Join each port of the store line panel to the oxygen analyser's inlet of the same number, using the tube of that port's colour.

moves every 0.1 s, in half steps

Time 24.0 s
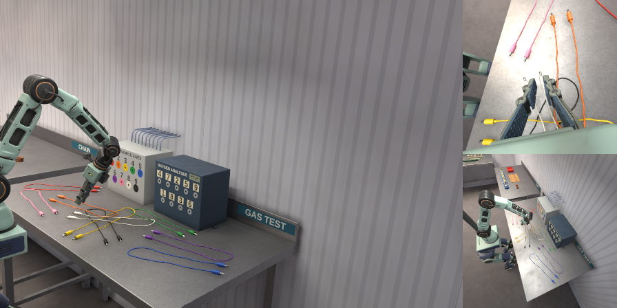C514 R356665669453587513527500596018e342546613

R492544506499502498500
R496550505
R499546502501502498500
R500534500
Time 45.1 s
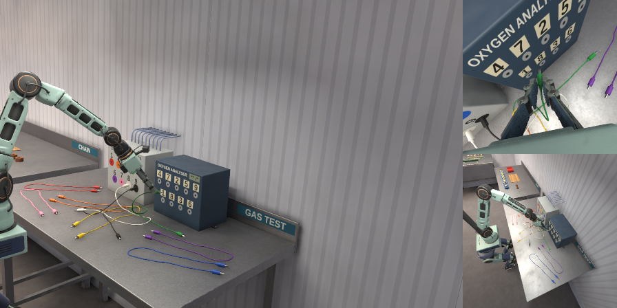C514 R426649677554580526539504408013e323546626

R399484569496446501500
R399484571498444501500
R399482571498444499500
R399482571496448499500
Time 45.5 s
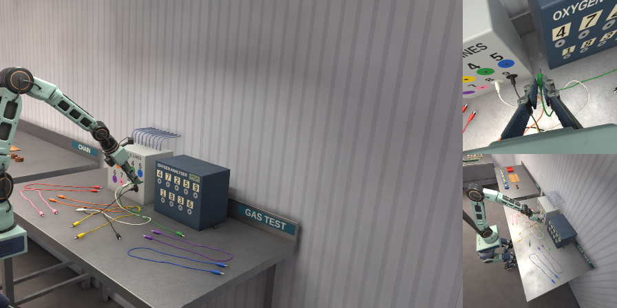C514 R403645692540581543573501431013e322540613

R397484575496456499500
R403486576498466499500
R432488570500480500500
R466490559
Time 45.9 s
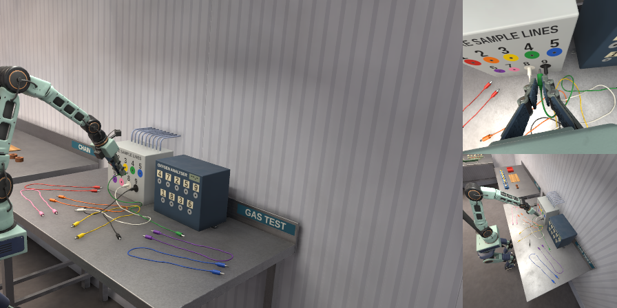C514 R386642707530582549586499448013e319540612

R492496541
R508500523
R510500509
R505500504
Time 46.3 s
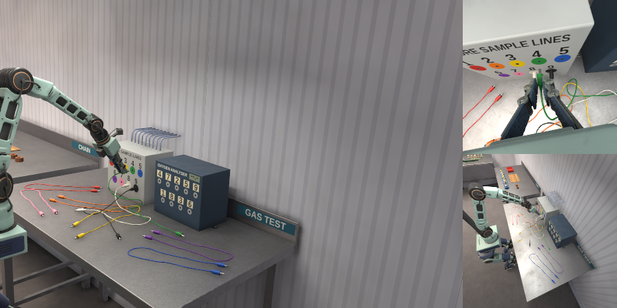C514 R386642712530582549585500448013e319541616

hold
hold
R505500506
R509500511
R511502513
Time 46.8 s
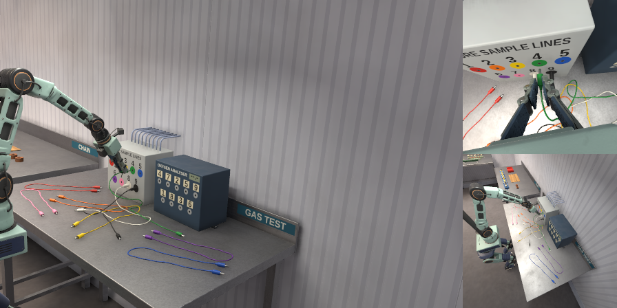C514 R387642713530581550585500448013e320542618

R513502514
R513500514
R514500517502500501500
R520500524
